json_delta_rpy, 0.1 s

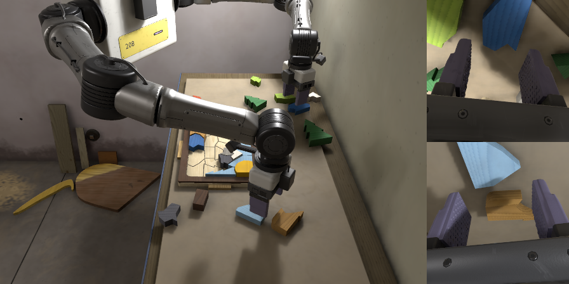R 677 -245 74, 0 -1 -100, -8 100 -1, 67. L 527 191 71, 0 0 -100, 89 -45 0, 53. Base. Camera 915 -759 653, -47 64 -61, 80 60 0

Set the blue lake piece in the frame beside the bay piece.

{"left": {"position": {"x": 2.7, "y": 3.3, "z": -5.3}, "rotation": {"roll": 0.0, "pitch": 0.0, "yaw": 0.8}}}
